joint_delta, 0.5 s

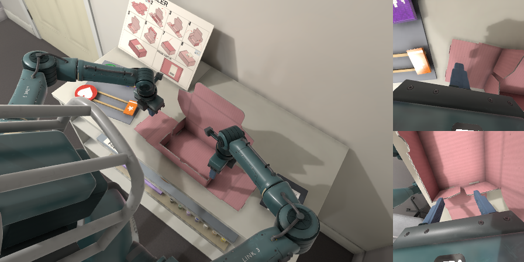R joints 89 25 -106 89 90 -73 -26, 481 -93 78, 0 0 -100, 100 1 0, 70. L joints 80 48 -96 92 79 -72 46, 505 252 60, 10 -1 -100, 0 -100 1, 0. Torso joints 425. Base. Camera 65 -217 968, 46 26 -85, 62 -78 9

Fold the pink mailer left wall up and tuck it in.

R492497496491500503495501 L461506481408543525398501 T498 B500500500
